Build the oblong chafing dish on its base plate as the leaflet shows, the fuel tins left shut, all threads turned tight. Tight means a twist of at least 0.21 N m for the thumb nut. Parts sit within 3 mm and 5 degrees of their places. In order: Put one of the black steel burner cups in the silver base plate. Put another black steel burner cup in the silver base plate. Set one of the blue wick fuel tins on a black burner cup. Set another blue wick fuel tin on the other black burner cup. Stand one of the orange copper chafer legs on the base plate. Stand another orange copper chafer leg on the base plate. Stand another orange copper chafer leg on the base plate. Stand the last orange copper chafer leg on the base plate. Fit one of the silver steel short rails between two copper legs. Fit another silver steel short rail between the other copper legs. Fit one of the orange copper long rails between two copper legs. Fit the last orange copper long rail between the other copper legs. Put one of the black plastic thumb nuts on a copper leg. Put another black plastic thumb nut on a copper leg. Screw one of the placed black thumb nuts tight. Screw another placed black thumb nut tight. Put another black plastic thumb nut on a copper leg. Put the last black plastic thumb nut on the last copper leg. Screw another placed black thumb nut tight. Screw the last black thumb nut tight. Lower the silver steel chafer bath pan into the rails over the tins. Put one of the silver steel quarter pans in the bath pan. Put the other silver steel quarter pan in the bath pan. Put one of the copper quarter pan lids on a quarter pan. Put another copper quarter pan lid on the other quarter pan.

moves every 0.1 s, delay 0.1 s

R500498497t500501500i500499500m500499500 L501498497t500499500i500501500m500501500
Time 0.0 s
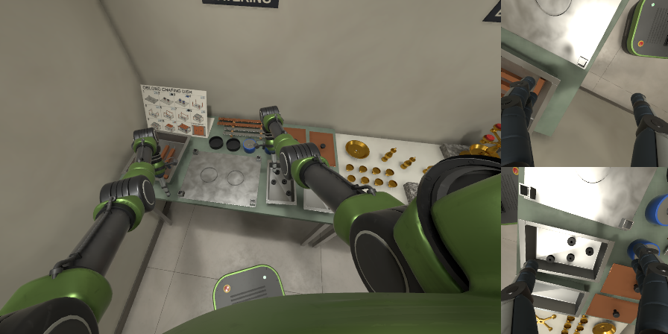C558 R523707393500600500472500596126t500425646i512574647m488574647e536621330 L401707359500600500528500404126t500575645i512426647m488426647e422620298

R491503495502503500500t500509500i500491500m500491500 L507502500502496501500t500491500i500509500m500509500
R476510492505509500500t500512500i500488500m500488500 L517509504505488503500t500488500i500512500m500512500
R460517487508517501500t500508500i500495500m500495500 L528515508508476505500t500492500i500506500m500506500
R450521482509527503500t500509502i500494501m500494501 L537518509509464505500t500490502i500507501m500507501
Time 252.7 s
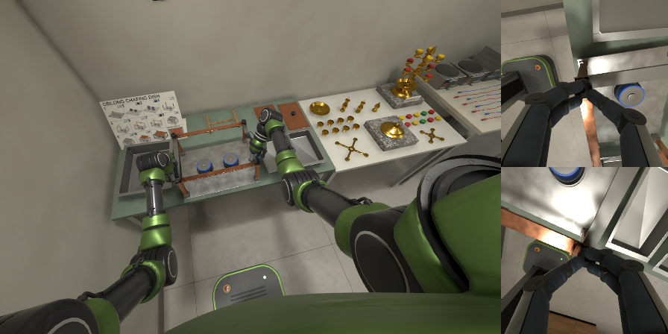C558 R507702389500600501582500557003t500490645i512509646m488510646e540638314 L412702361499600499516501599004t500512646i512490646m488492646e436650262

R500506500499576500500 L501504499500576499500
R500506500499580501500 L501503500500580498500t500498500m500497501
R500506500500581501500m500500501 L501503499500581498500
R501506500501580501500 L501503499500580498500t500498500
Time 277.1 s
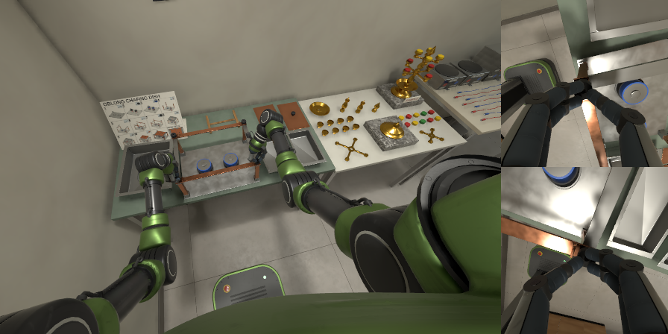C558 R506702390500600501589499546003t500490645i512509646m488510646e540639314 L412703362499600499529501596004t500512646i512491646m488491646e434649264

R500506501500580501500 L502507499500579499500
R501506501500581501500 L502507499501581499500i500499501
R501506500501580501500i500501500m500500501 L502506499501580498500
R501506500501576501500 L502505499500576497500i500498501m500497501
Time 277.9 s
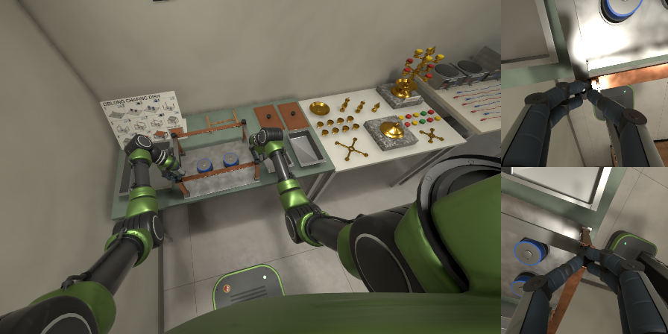C558 R507702389501600499568499426004t500489646i512510646m488510647e543650293 L412702361500600500600500498004t500511645i512489647m488489647e426638280

R500497497501439501500t500499500 L501496499500439499500t500499500m500499500
R500497497501427501500t500500499 L501496498500428499500t500500501i500501499m500501499
R500497498501423501500t500501499m500501500 L501497499500423499500
R499497499501421502500t500501499 L501498500501422499500t500501500
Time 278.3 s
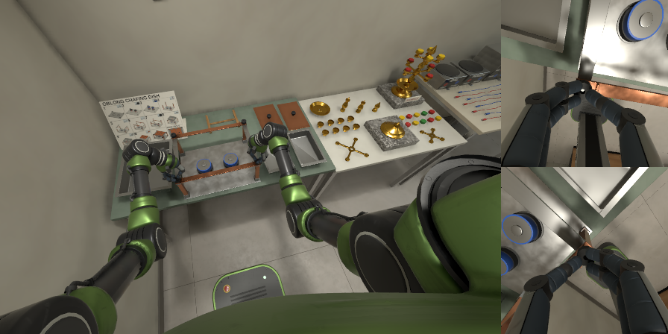C558 R507702388502600500600498490004t500488646i512510646m488509647e543646302 L412701361500600499576501565004t500510646i512490647m488489647e430646269

R500498499500422502500 L501499501501423500500
R500499499499424502500 L500499501502425500500
R499501498499440501500 L500502501502440500500
R499505497499464501500 L501508501
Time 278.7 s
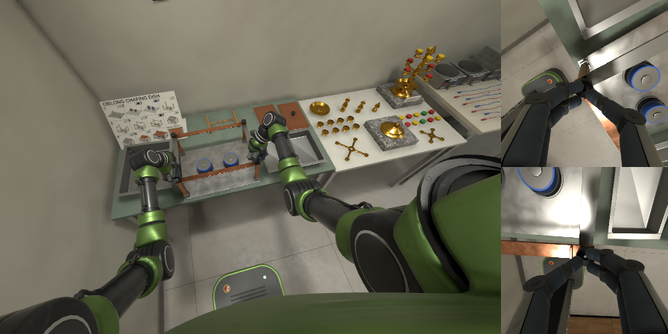C558 R507702388500600501574499567004t500489645i512510646m488510647e539637315 L412702360500600499504501600004t500511645i512490646m488490647e436650260

R499507497499497500500 L501509500502497500500
R500507498500530500500 L502508498501530500500
R500506499500555500500 L502507498500554500500
R500506500500570500500 L502506499500569500500
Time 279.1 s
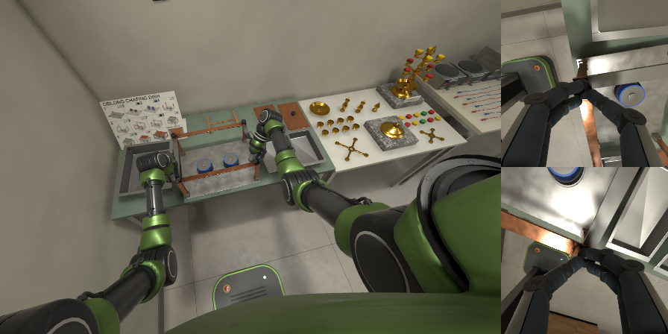C558 R506702389500600501578499562003t500490645i512510646m488510646e540638315 L412703362500600500510500600004t500512645i512491645m488492645e435650262

R500506500499577501500t500499501 L502506499500577499500m500498502
R500506500500580501500m500501500 L502506499500580499500i500499502m500497502
R500506500500580501500 L502506499501581498500t500498500
R500506499501580501500 L501506499501580498500i500498502
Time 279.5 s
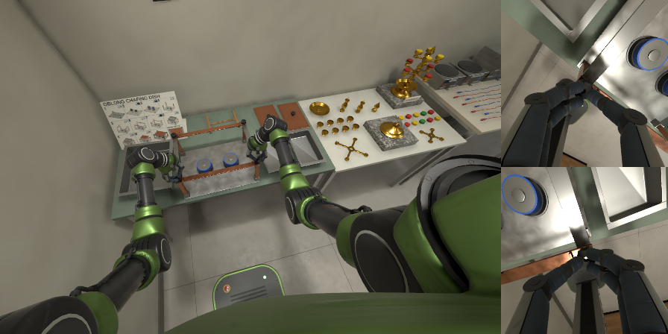C558 R506702390501600500599499484003t500490645i512510646m488510646e542646302 L412703362498600499580502561004t500512645i512491646m488492645e429644273

R500506500501570502500t500498501 L501505499500570497500m500496502
R499506501502547502500 L502505500500547497500i500498502m500496502
L502505500499525498500i500497502m500495503
R499505500t500497502 Lt500498500
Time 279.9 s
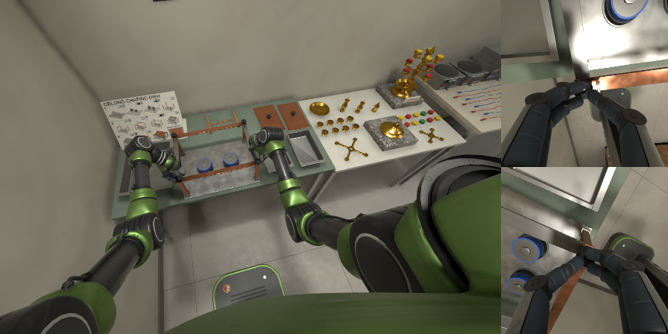C558 R507702391500600500565500424003t500490645i512510646m488510646e542650295 L412703362499600500600501494003t500512646i512491646m488492646e426638283

Rm500500501 Li500497503m500495503
R500505500500502500500t500496502 Lt500498500m500494503
Ri500499501
Lt500498499
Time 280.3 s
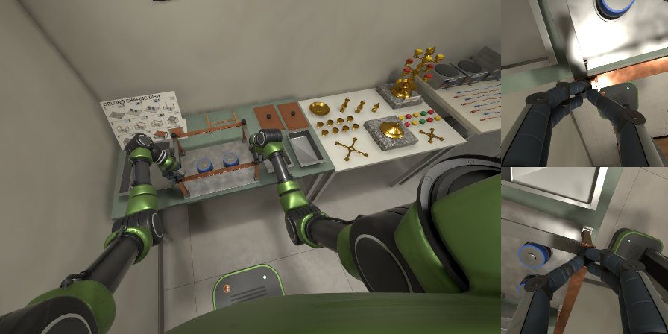C558 R506702391500600501563500422003t500490645i512510646m488510646e542650294 L412703361499600500600501491003t500511646i512491647m488491646e425637283

Rt500495502
R500502500m500500501 L501502500t500498499i500496502m500494503
R500498500500500500500t500495502 L501497500500500498500
R500497500500485500500t500495502i500501500 L501496501500485499500m500494502
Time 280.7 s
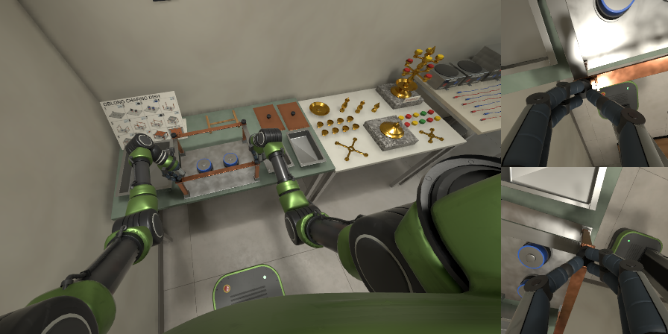C558 R507702390501600500563500422003t500489646i512509647m488510647e542650294 L412702361499600500600501491003t500510646i512490647m488490647e426637283

R500497499500466500500 L500496501500466499500m500494502
R500497498500449501500t500499500 L500497500501450499500t500501500
R500497496501441501500t500502499 L501497498501441499500i500499500m500498500
R500497497501438502500t500503499m500501500 L501498498501438499500i500502498
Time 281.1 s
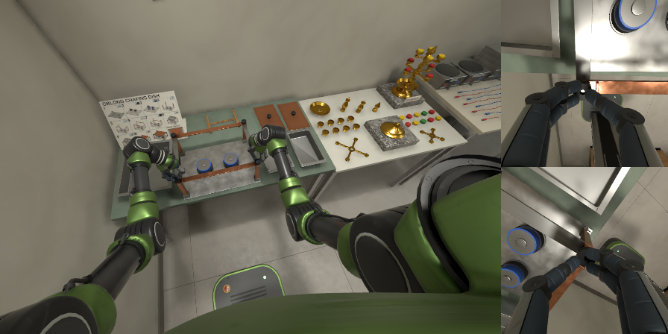C558 R507702388501600500594499466006t500487646i512510647m488510647e543648296 L412702360499600499590501545007t500510645i512487648m488485649e428643273

R499498497501437502500 L501498499501437499500t500501500m500503498
R500498499500436501500t500502499 L501499500501437499500m500504498
R500499500500436501500 L500499501501437500500i500501500
R500499499500436501500 L500499501501437500500
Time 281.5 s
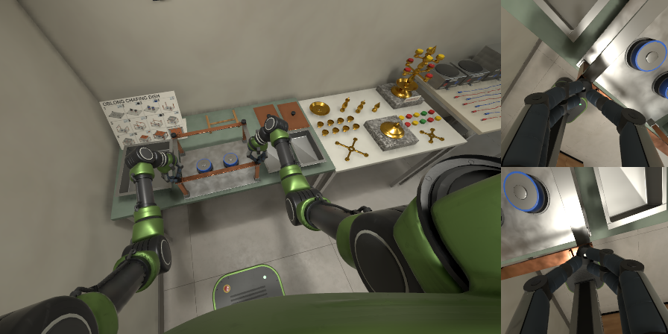C558 R507702389500600501593499536004t500489645i512510647m488510647e542642308 L412701361500600499539501592005t500511645i512490647m488489647e433648264

R500499498499438501500 L500499500501438500500
R499502497499453501500 L500503500502453500500m500501500
R499506497 L501509500
R500508498500505500500 L501510499501504500500
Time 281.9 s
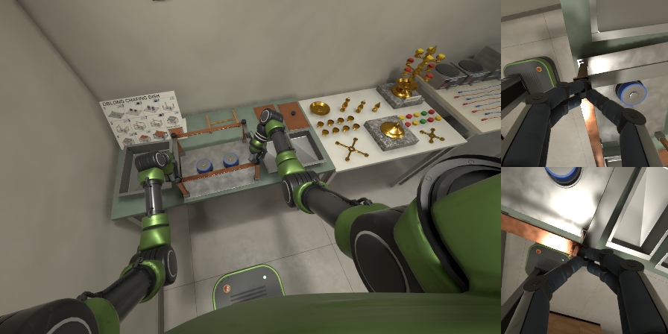C558 R507702388499600500566500575003t500490645i512510647m488510647e539635317 L412702361500600500492500600004t500511645i512490647m488490647e437651260

R500507499500534500500 L502507498500531500500
R500507500500555500500t500499500 L502507498499550500500
R500507500499566500500 L502507499500560499500
R500506500499570501500t500499501 L502506500500563499500i500498501
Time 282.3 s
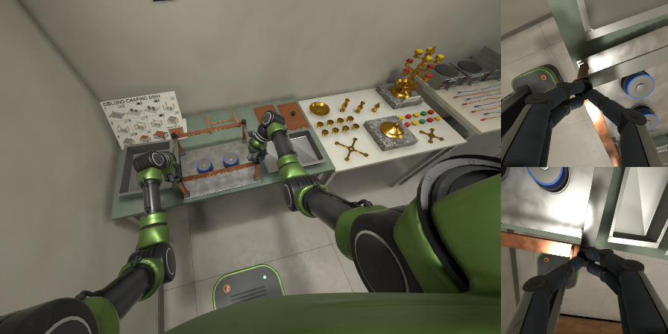C558 R506703390500600501593499537004t500489645i512510646m488509646e541640312 L412703362499600499534501594003t500512646i512491646m488492645e434649264

R500506500499571501500 L502506500500565499500m500497502
R500506500500571501500 L502506499500565499500t500499500i500498502m500496502
R500506500500571501500 L502506499500565498500t500499500i500498502
R500506500501571501500 L501506499500565498500m500496502
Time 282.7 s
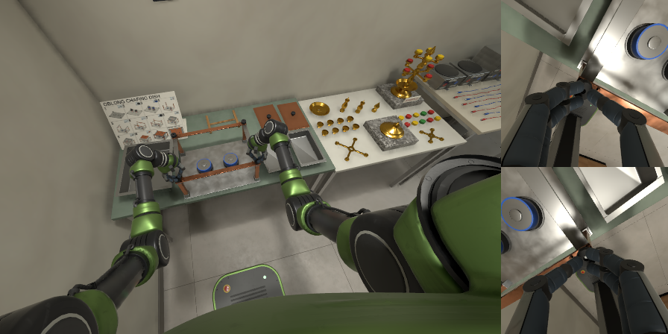C558 R506702390501600500592499462003t500489645i512510646m488510646e542647300 L412703362498600499587502550003t500512646i512491646m488492646e429644273

R501506500501570501500 L501505499500564498500t500498500i500497502m500495502
R500502500501553501500m500501500 L502501499500549498500m500495503
R500497500 L502496499m500494503
R499496499501497500500 L501494500500498498500
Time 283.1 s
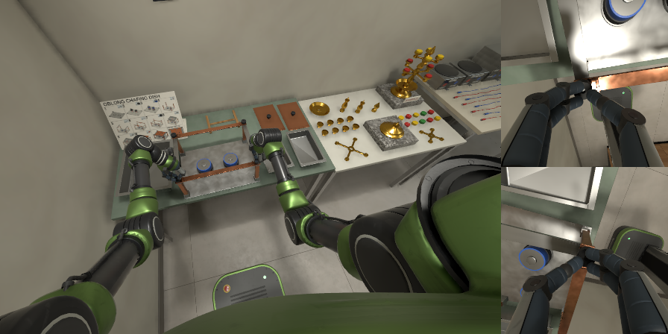C558 R507702390500600500553500415003t500490645i512510647m488510646e542650293 L412702361499600500600501496003t500511646i512490646m488491646e426638282

R499496498501467500500t500498501 L501495500500471499500i500497502
R499496497501446500500t500498501 L501496499500451499500t500501500i500499500
R500496497501436501500t500499500 L501497498501442499500i500501499
R500497498501432501500t500501500 L501497498501438499500i500502499m500502499
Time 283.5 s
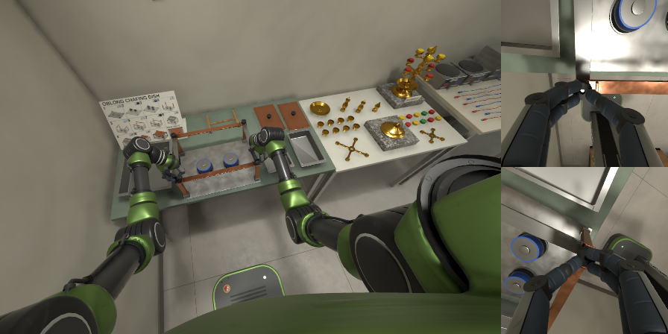C558 R507702388501600500590499456005t500488646i512510647m488510647e543649295 L412701360499600499590501545006t500511646i512489647m488486648e428643273

R499498499501431502500 L501498499501437499500m500503498
R499499500500431502500 L500499501500437499500
R499499500500431501500 L500500501501437500500m500502499
R500499499500431501500 L500500501501437500500
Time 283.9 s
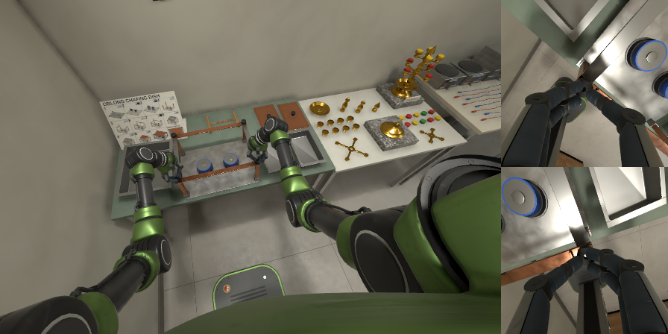C558 R507702389501600501598499522004t500489646i512510647m488510647e542643307 L412701361500600499547501588004t500511646i512490647m488489647e433648264

R500499497499432501500 L500499500501438500500
R500502496499448501500 L500503500502453500500
R500506497 L501508500
R500507498500504500500 L501509499501504500500
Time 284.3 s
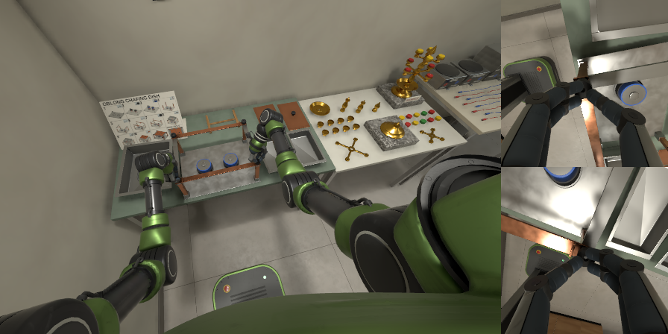C558 R507702388499600501567500574003t500490646i512510647m488510647e539635317 L412702361500600500493500600004t500511646i512490647m488490647e437651260

R500507499500534500500t500499500 L502507498500531500500
R500506500500555500500t500498500m500499500 L502507498500550500500
R500506501499566500500 L502506499500560500500
R500506501499570500500t500497501 L502506500500564499500
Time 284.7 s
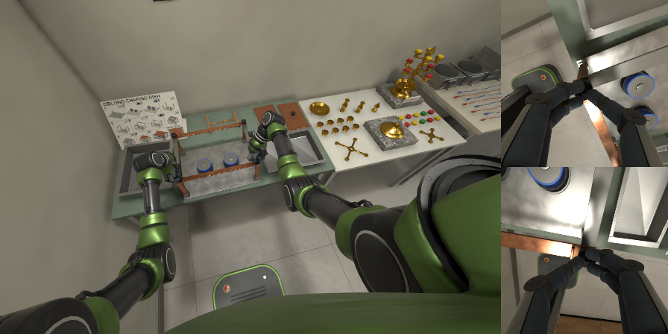C558 R506703390501600501596499528003t500490645i512509646m488510646e541640312 L412703362499600500542501591003t500512646i512491646m488492646e434649264

R500506500500571501500 L502506499500565499500m500497501
R500506500500571501500 L502506499500565499500t500498499i500498501
R500506500500571501500 L502506499500565498500m500497502
R500506499500571501500m500501501 L501506499500565498500m500497502
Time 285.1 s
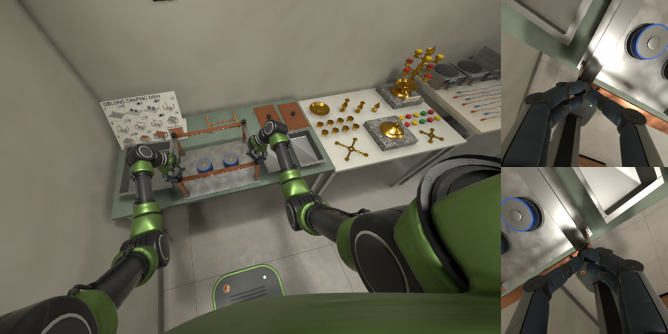C558 R507703390501600500592499461003t500490645i512509646m488509646e542647300 L412703362498600500587502550004t500512645i512491646m488491645e429644273

R500506499501569501500t500497502 L501505498500564498500i500498502
R499505500502553501500 L501505499500549498500m500496503
R499505500502532501500 L502505499500530498500
Ri500502501
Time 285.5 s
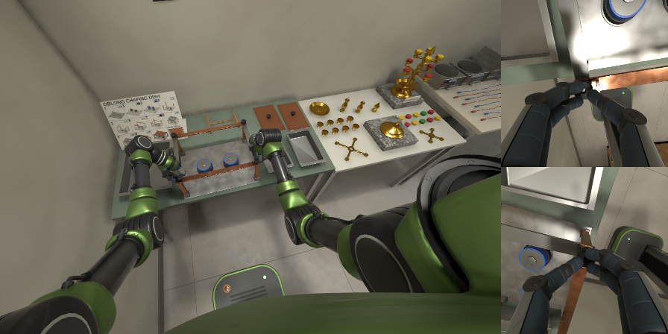C558 R507703391500600500553500415003t500490645i512510646m488509646e542650293 L412703361499600500600501495004t500512645i512491646m488492646e426638282

Lm500495503
Rt500496502 Lt500497500i500497503
Rm500501501 Lm500495503
Li500497502m500494503
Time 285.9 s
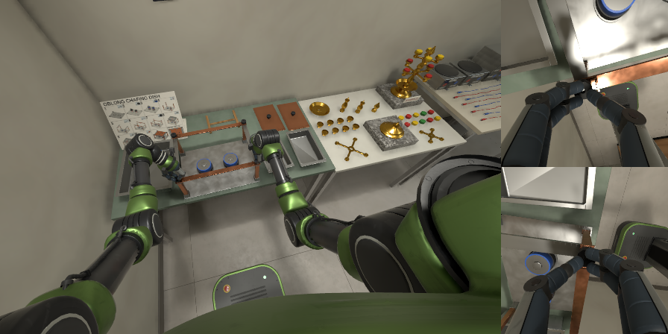C558 R507703391500600501549501413003t500490645i512510646m488510646e542650293 L412703361499600500600501491003t500511646i512490647m488491647e425637283

Rm500502501
R499504499 L501504500t500498499
R499500499t500495502 L501499500
R499497499499493500500 L501496500500493499500m500494502
R499497498499472500500 L500496501500473499500
R499497498500450500500 L500496500500453499500t500501500
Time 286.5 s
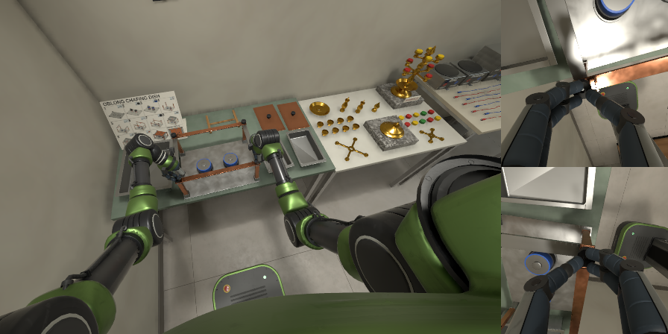C558 R507702390501600500553500415006t500488646i512511647m488510647e542650292 L412702361499600500600501495004t500509645i512489648m488488648e426639280

R500497497501434501500t500501500i500499500 L500497499501438499500i500501499
R500497497501426502500t500503499m500499500 L501497498501430499500m500502499
R500497498501422502500 L502498499501427499500t500501500m500504498
R499498499500421502500t500502499 L501499500501426499500i500501499
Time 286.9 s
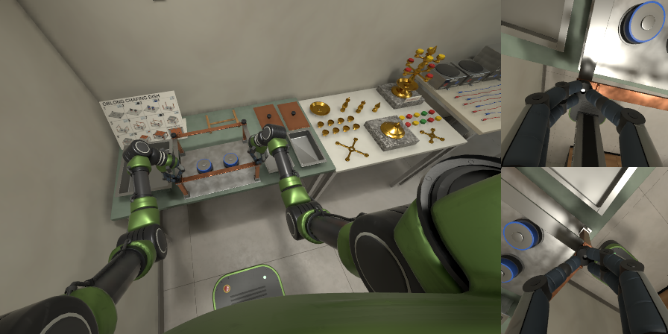C558 R507702388501600500598499481006t500488646i512510647m488510647e543647300 L412701361499600499574501567005t500511645i512489647m488487648e431646269

R499499500500421502500t500501499 L500500501501425500500m500503499
R499500499500426502500 L500501501501431500500
R499503498499447502500 L501505501502451500500
R499507497499476501500 L501509500502478500500
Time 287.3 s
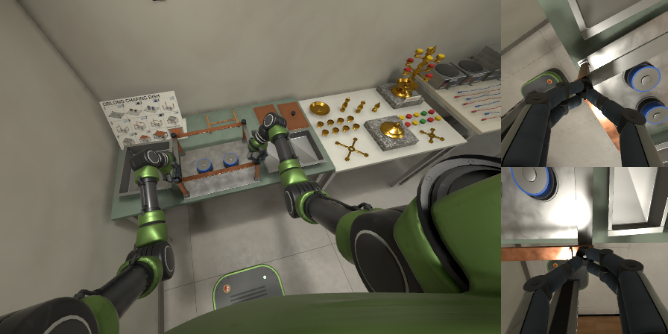C558 R507702388500600501582500558004t500489645i512510647m488509647e540638313 L412702361500600499508501600004t500511645i512490646m488490647e436650261

R499507498500514500500m500501500 L501508499501513500500
R500507499500545500500 L502507498500542500500
R500507499499566500500m500501500 L502507499500562500500
R500507500499576500500 L502506499500571499500i500499501
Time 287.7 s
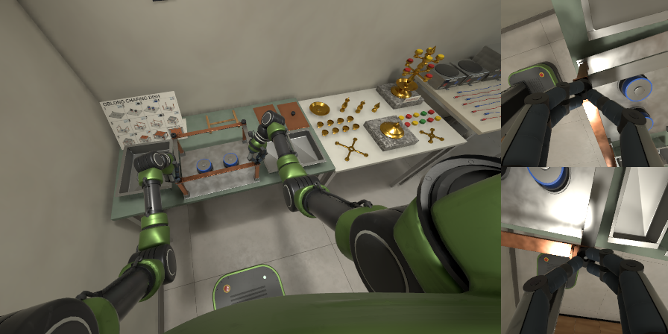C558 R506703390500600501595499531003t500489645i512510647m488509646e541641311 L412703362499600499535501593003t500512646i512491646m488492645e434649264

R500507500499579501500 L502506499501575499500m500497502
R500506500500580501500 L501506499501576498500i500498502
R500506500501579501500t500499501 L501506499500575498500t500499500m500496502
R500506500501575501500i500501500 L501505499500572498500
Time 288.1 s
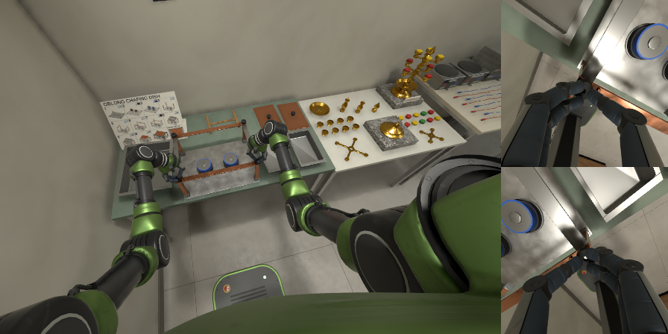C558 R507703390501600500590499456003t500489645i512509646m488510646e542648298 L412703362498600500588502547003t500512645i512491646m488492645e428643275

R499502500502557501500 L502501499500555498500t500498500m500495502
R499497500502532501500 L502496500500532497500i500497502
R499496500501497501500 L502494501500498498500m500494503
R499496499500466501500 L501495501500468499500i500498502
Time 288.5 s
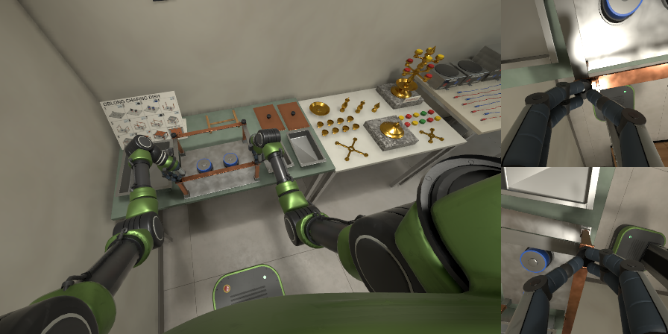C558 R507702389501600500554499416003t500490645i512510646m488510646e542650292 L412702361499600500600501497004t500511646i512489647m488489647e426638281

R500496498500443501500t500498501 L501496499500446499500i500499501
R500497497501430501500t500499500 L501497498500434499500t500501500i500501499
R500497497501424501500t500501500 L501497498500428499500m500502499
R499498498501421502500t500501500 L501498499501426499500m500503498
